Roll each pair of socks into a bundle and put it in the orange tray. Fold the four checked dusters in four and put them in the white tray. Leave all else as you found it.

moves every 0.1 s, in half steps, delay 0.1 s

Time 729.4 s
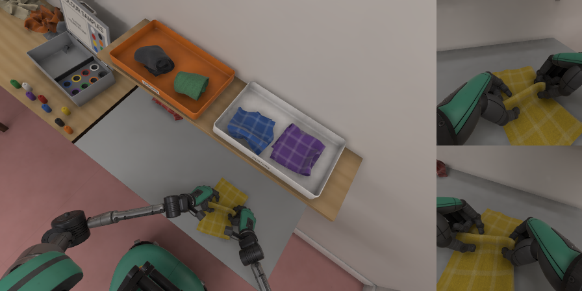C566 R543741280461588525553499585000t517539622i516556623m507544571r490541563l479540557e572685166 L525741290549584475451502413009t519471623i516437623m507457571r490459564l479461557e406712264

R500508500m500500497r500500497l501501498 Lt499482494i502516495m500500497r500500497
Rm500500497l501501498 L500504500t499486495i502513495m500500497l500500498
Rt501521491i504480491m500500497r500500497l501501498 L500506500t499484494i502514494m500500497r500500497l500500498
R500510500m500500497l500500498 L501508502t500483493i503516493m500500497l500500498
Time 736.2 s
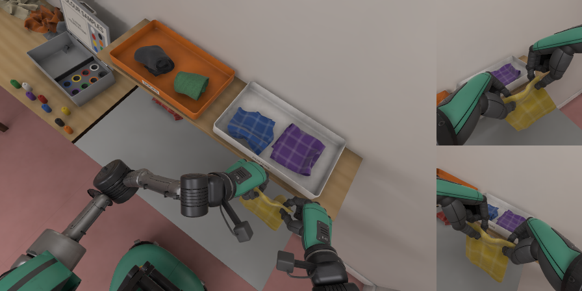C566 R560638271479591535543476587000t517540624i516556624m507545562r490543556l478542551e581650165 L544639282540591491430524433000t516461624i516445625m507455563r490457556l478458551e451664292

R529460524502500499500 L528458522t501485495i503516494e508450501
R517480515 L516478516t502482493i504519492
L505492507502500499500t501484494i503517493
Lt501489496i502512495
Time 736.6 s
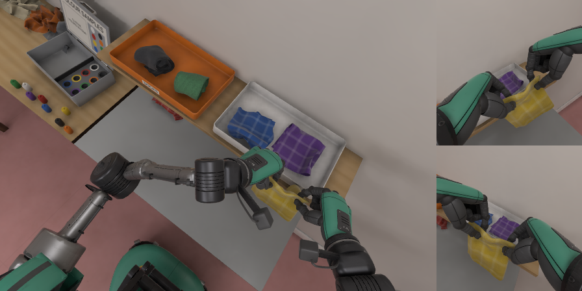C566 R565631275479591535542476587000t517540624i516556624m507545562r490543556l478542551e581646171 L549631286540591490430524433000t516460624i516445625m507455563r490457556l478458551e453652292

hold
L499500498
hold
hold
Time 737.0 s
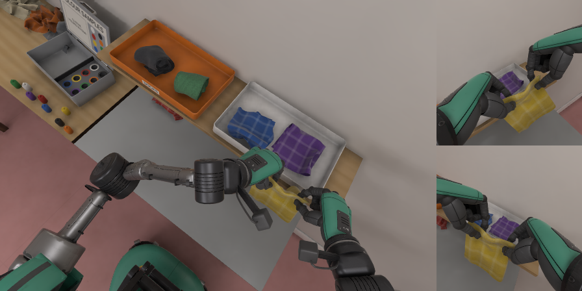C566 R565631275479591536543476587000t517540624i516556624m507545562r490543556l478542551e581646171 L549631286540591491430524433000t516460624i516445625m507455563r490457556l478458551e453653292

hold
hold
hold
hold
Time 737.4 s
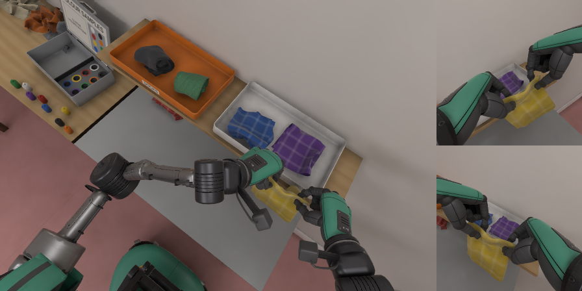C566 R565631275479591536543476587000t517540624i516556624m507545562r490543556l478542551e581646171 L549631286540591491430524433000t516460624i516445625m507455563r490457556l478458551e453653292

hold
hold
hold
hold
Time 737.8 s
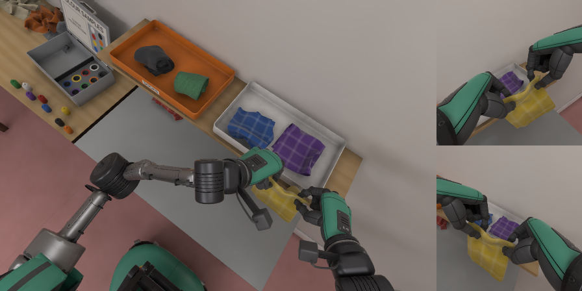C566 R565631275479591536543476587000t517540624i516556624m507545562r490543556l478542551e581646171 L549631286540591491430524433000t516460624i516445625m507455563r490457556l478458551e453653292

hold
hold
R508502514 L509502513e495490503
R518504529 L519504528e489484505
